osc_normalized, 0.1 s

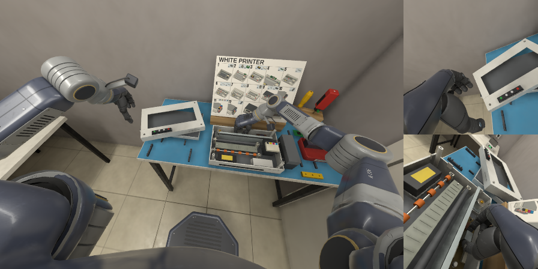R 581 -128 843, -1 0 -100, -1 100 0, 7, tips 15 30 124, 16 60 126, 6 44 68, -10 40 60, -21 40 54. L 442 336 1072, 4 -4 -100, -92 -38 -2, 68, tips 15 -5 124, 21 -88 126, 3 -88 126, -12 -88 122, -27 -90 109. Base. Camera 107 12 1431, 59 9 -80, 15 -99 0

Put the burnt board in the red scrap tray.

[0.000, 0.000, 0.093, 0.000, 0.000, 0.000, 1.00, 0.000, 0.000, 0.000, 0.000, 0.000, 0.000, 0.000, 0.000, 0.000, 0.000, 0.000, 0.000, 0.000, 0.000, 0.000, 0.000, 0.000, 0.000, 0.000, 0.000, 0.000, -0.42, 0.000, 0.000, 0.000, 0.000, 0.000, 0.000, 0.000, 0.000, 0.000, 0.000, 0.000, 0.000, 0.000, 0.000, 0.000, 0.000, 0.000, 0.000]
